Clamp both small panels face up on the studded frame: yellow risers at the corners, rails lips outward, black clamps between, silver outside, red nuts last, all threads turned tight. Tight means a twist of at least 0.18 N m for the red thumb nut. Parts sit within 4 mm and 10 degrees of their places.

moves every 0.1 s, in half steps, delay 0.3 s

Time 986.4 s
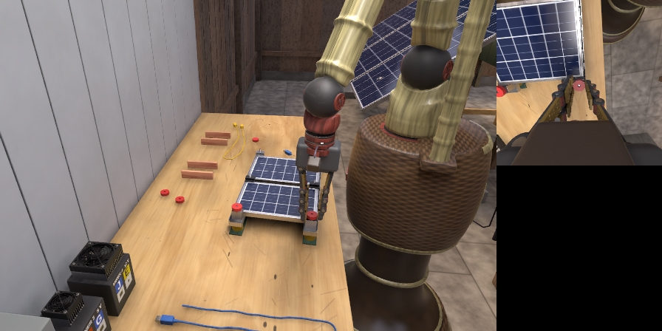C528 R538626423500600500592500460026e584472465

hold
hold
hold
hold
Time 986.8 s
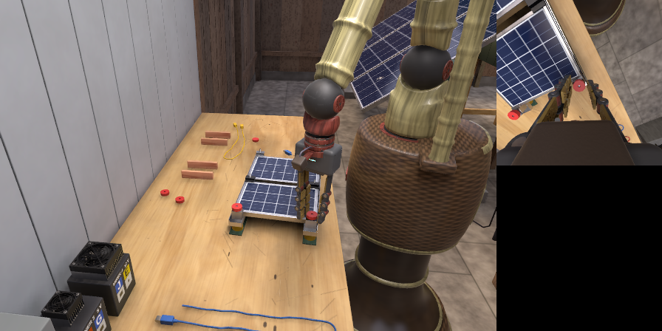C528 R538626423500600500582500443035e584473465

R501496502500470500500
R501496502500438500500
R501496502500410500500
R503496501500392500500
R503496501500382500500
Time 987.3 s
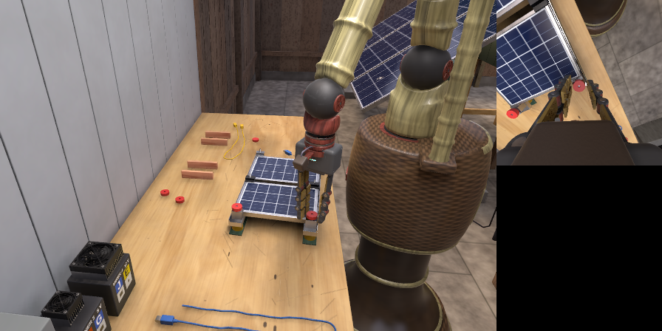C528 R538626423500600500586500450035e584473465

R503496501500380500500
R501496502500380500500
R501496502500380500500
R501496502500380500500
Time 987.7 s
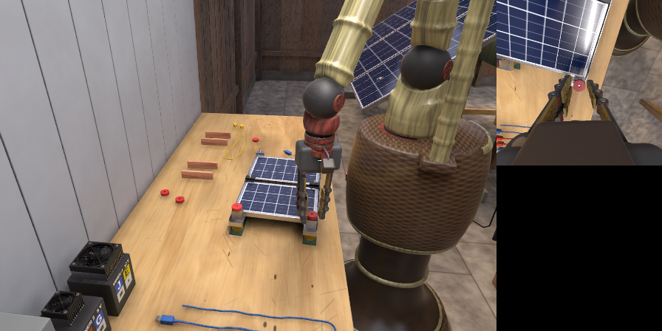C528 R538626423500600500594500533035e584472465

R503496501500380500500
R503496501500380500500
R503496501500380500500
R503496501500380500500
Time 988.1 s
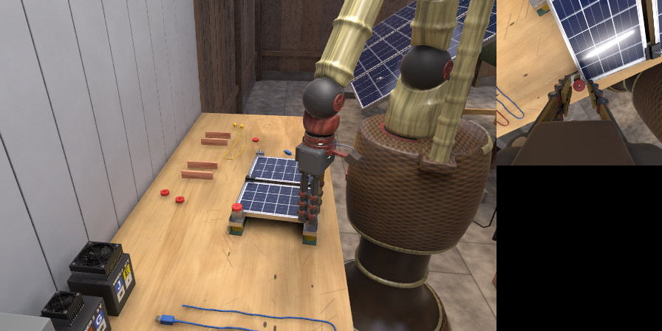C528 R538626423500600500534500594035e584472465

R503496501500380500500
R503496501500382500500
R501496502500382500500
R501496502500380500500
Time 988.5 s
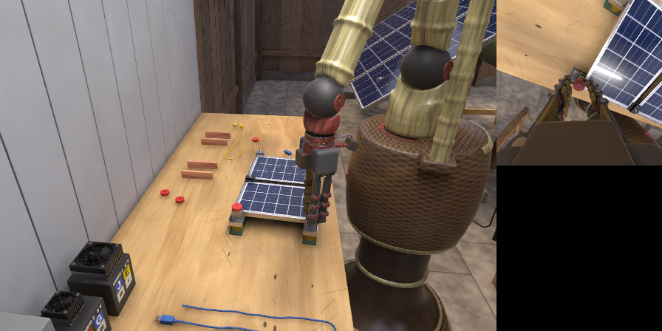C528 R538626423500600500459500591035e584472465

R502496499500380500500
R502496499500380500500
R503496501500380500500
R503496501498380501500
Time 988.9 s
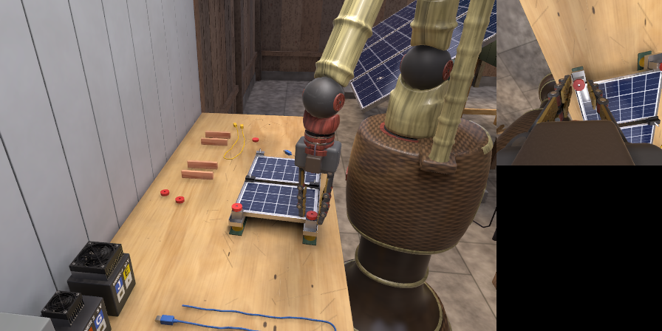C528 R538626423500600500403500526035e584472465

R503496501498380501500
R503496501500380500500
R504496502500380500500
R503496501500380500500
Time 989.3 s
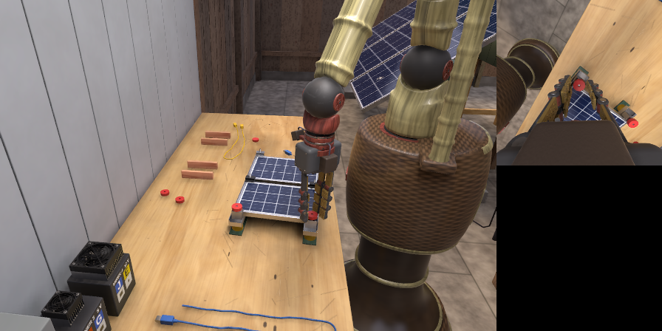C528 R538625423500600500426500433035e584472465

R503496501501384502479
R503496501499400503500
R503496501498428501500
R502496503500486500500
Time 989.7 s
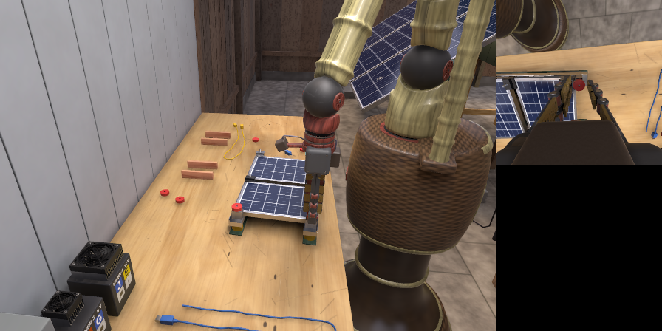C528 R538625423500600500505500400035e585472465

R501496502500544500500
R503496501500586500500
R501496502500610500500
R501496502500618500500
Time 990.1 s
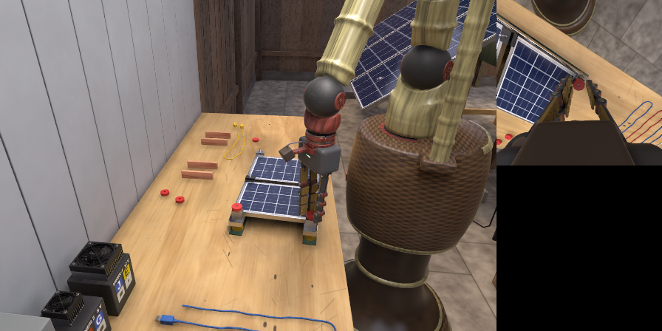C528 R538625423500600500541500409027e585472465

R501496502500620500500
R501496502500620500500
R501496502500620500500
R501496502500620500500
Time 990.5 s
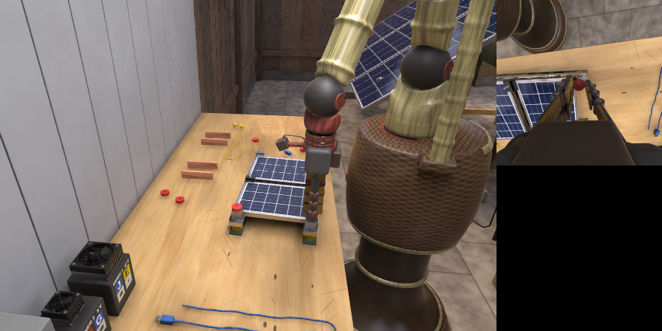C528 R538625423500600500459500409024e585472465

R502496503500620500500
R502496503498620501500
R502496503498620501500
R502496503500620500500
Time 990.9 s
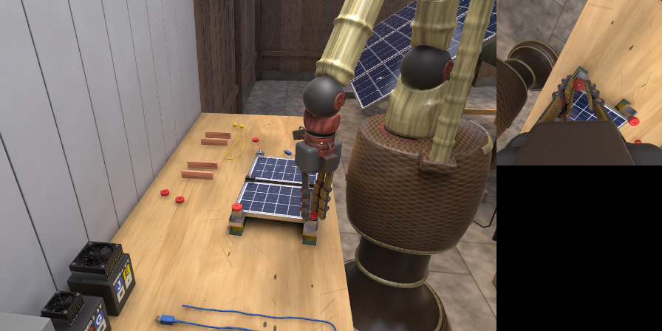C528 R538625423500600500403500474024e584472465

R504496502500620500500
R504498502500620500500
R504498502500620500500
R504498502500620500500
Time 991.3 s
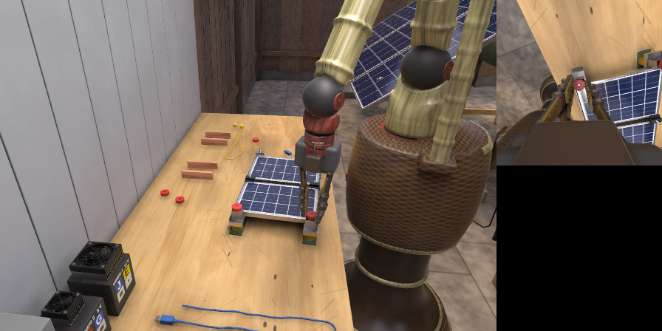C528 R538625423500600500413500549024e584472465

R504498502500620500500
R504498502500620500500
R504498502500620500500
R505498501500620500500
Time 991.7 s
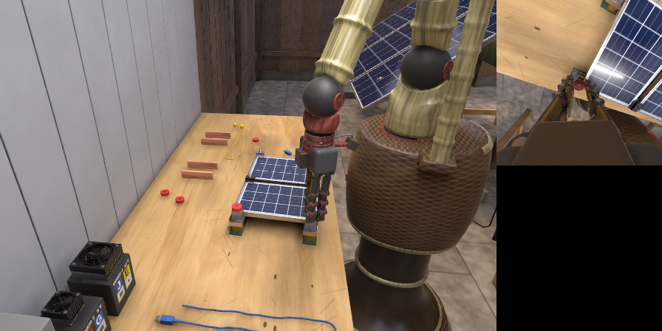C528 R538625423500600500494500600024e584472465

R504498500500620500500
R504498500500620500500
R504498500500620500500
R503498501500620500500
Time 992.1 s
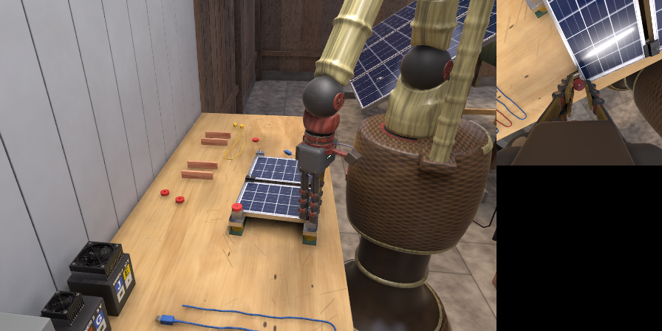C528 R538625423500600500574500568024e584472465

R503498501500616500511
R503498501500600500500
R503498501500578500500
R503498501500544500500
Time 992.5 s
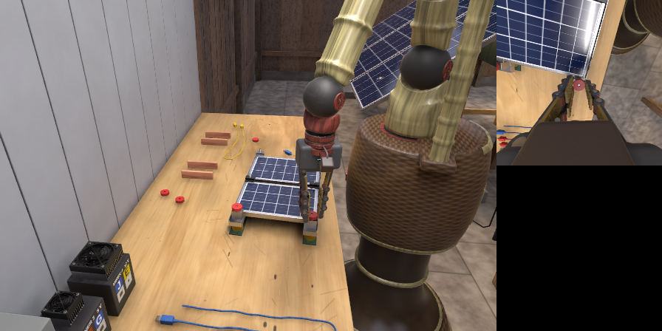C528 R538625423500600500599500486024e584472465

hold
hold
hold
hold
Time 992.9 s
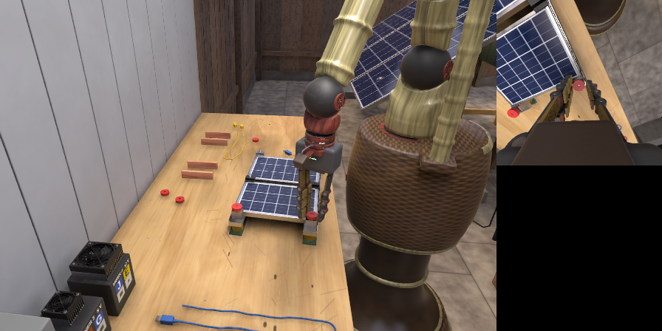C528 R539626423500600500582500443036e584472465

hold
R503496501500470500500
R503496501500438500500
R503496501500410500500
R501496502500392500500
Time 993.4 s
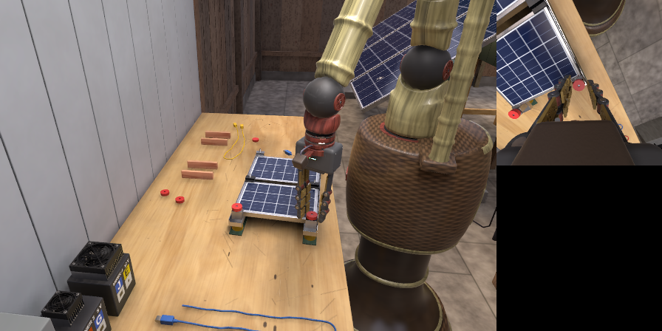C528 R538626423500600500583500445035e584472465

R501496502500382500500
R501496502498380501500
R503496501498380501500
R504496502500380500500
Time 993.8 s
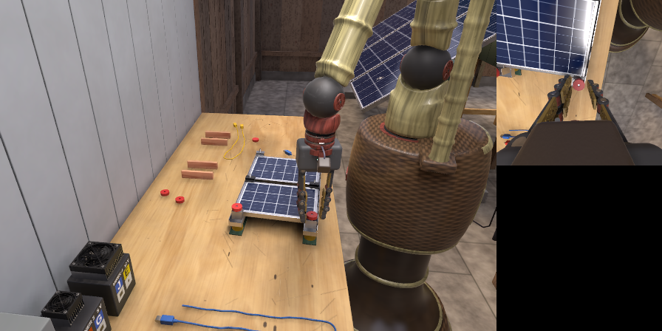C528 R538625423500600500597500522035e584472465

R502496503501380502500
R501498502501380502500
R501498502500382500500
R500496500500382500500
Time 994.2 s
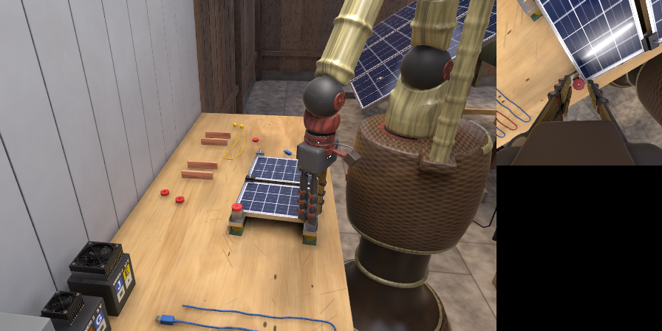C528 R538625423500600500554500584035e585472465

R500496500500380500500
R503496501500380500500
R503496501500380500500
R503496501500380500500
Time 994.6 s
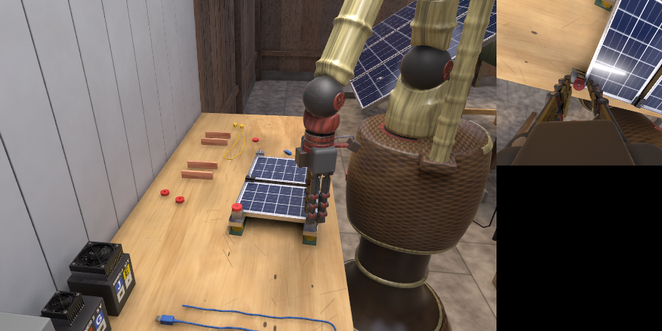C528 R538625423500600500459500591035e584472465

R503496501501380502500
R503498501501380502500
R503498501500380500500
R503496501500382500500
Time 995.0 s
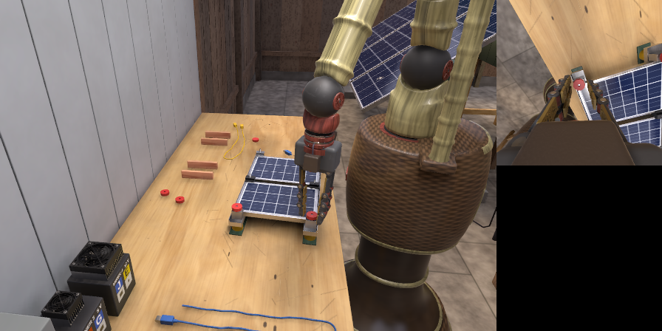C528 R538625423500600500407500537035e584472465

R500496500500382500500
R503496501500380500500
R503496501500380500500
R503496501500380500500
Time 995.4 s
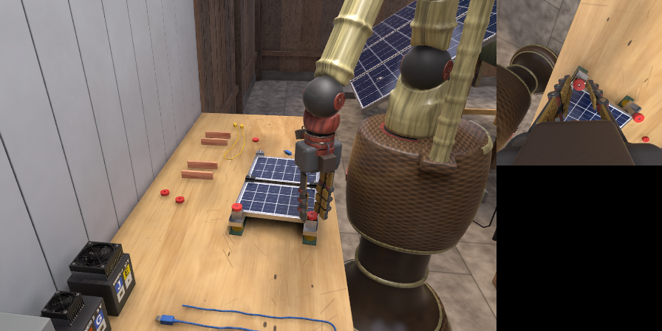C528 R538625423500600500418500442035e584472465

R503496501500380500500
R503498501498384501479
R504498502498400501500
R504496502500428500500
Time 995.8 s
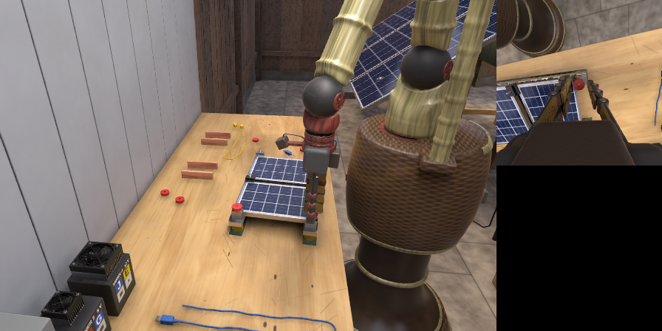C528 R538625423500600500493500400035e584472465

R503496501500486500500
R502496499500544500500
R503498501500586500500
R503498501500610500500
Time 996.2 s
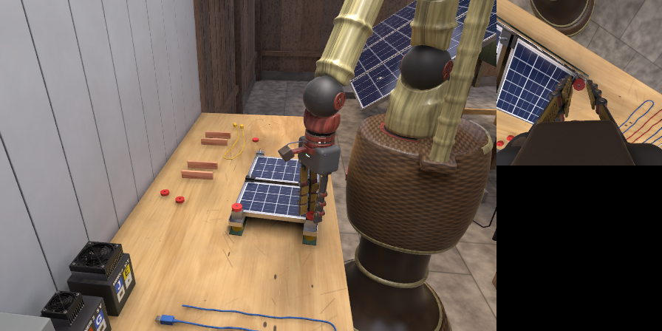C528 R538625423500600500540500409025e584472465

R503498501500618500500
R503498501500620500500
R503498501500620500500
R503498501500620500500
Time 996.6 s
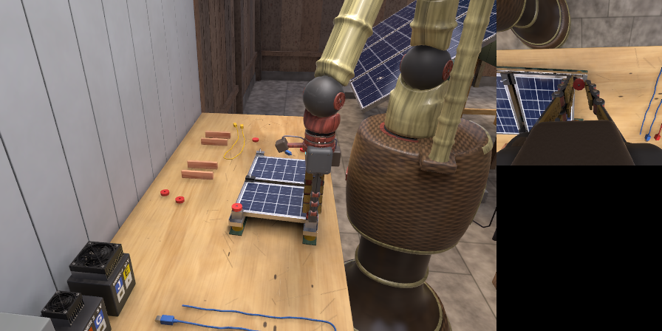C528 R538625423500600500468500405024e584472465

R503498501500620500500
R504498502500620500500
R504498502500620500500
R504498502500620500500
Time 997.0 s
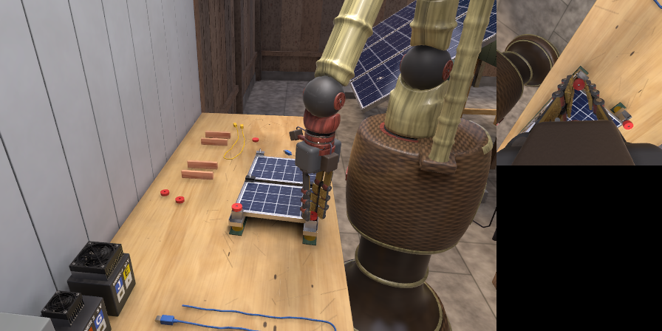C528 R538625423500600500411500454024e584472465

R504498502500620500500
R504498502500620500500
R504498502500620500500
R504498502500620500500
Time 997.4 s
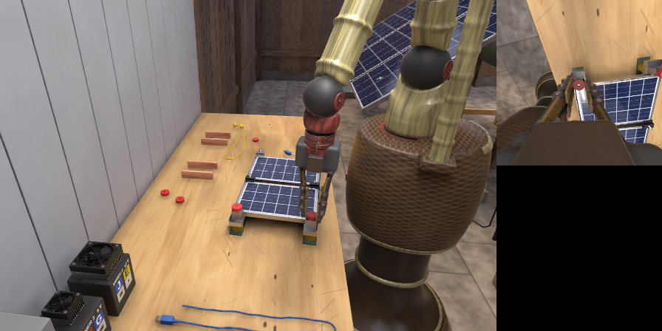C528 R538625423500600500413500550024e584472465

R503498501498620501500
R503498501500620500500
R503498501500618500500
R504498500498618501500
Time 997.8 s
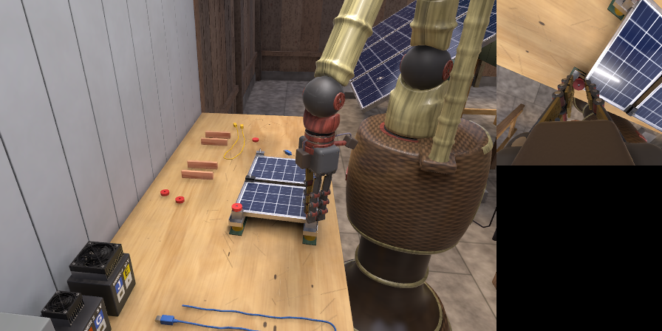C528 R538625423500600500473500596024e584472465

R504498500500620500500
R503498501500620500500
R503498501500620500500
R503498501500620500500
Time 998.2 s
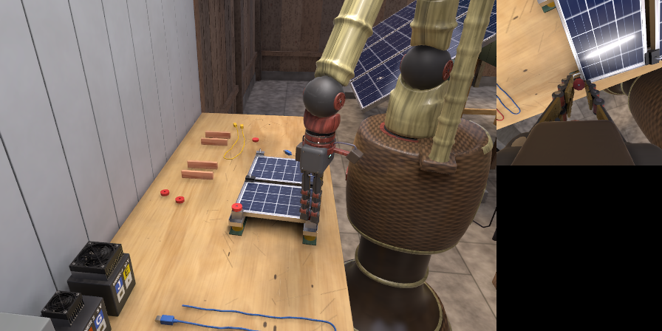C528 R538625423500600500566500575024e584472465

R503498501500620500500
R503498501500616500511
R503498501500600500500
R503498501500578500500
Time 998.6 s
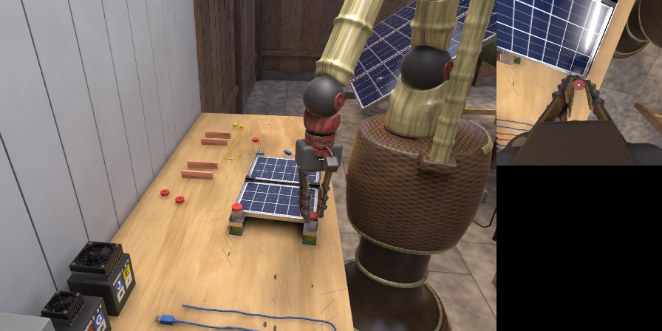C528 R538625423500600500600500508024e584472465

R503498501500544500500
R503498501500516500500
hold
hold
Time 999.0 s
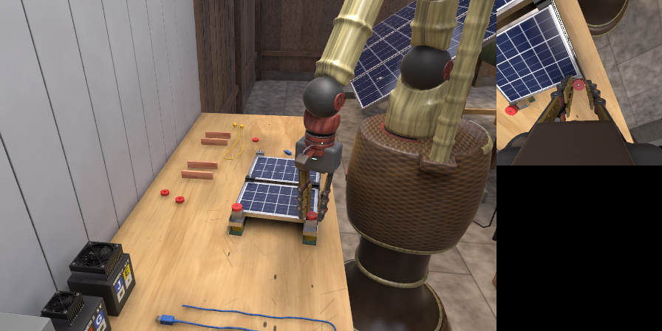C528 R539625423500600500582500443034e584472465

hold
hold
R503496501500472500500
R503496501500440500500
R501496502498412501500
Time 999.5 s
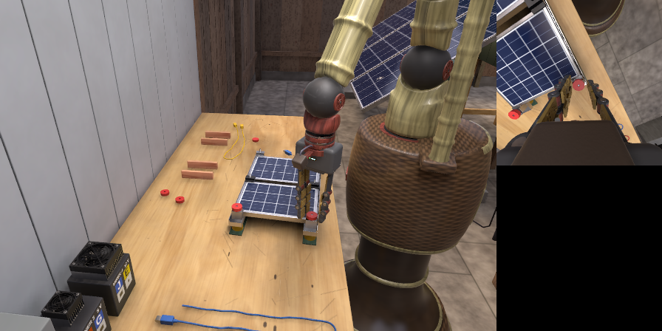C528 R539626423500600500582500442035e584472465

R501496502498394501500
R502496503501386502500
R503496501501384502500
R503496501500382500500
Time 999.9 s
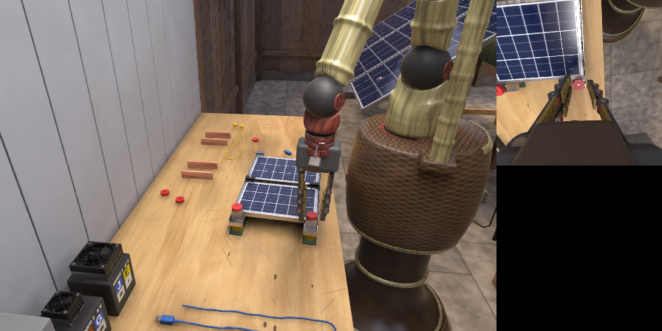C528 R538625423500600500600500498035e584472465

R501496502500382500500
R501498502500384500500
R501498502500384500500
R503496501500384500500
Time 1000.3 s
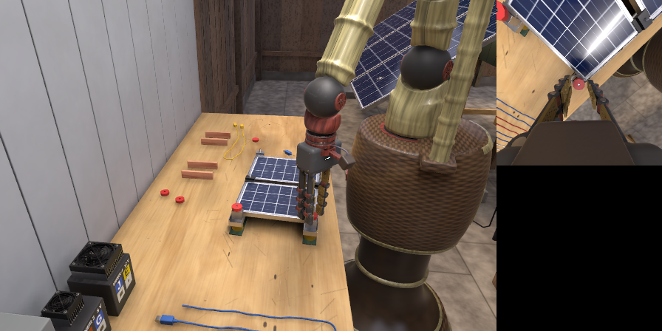C528 R538625423500600500574500567035e585472465

R503496501500384500500
R503496501500384500500
R501496502500384500500
R501496502500384500500
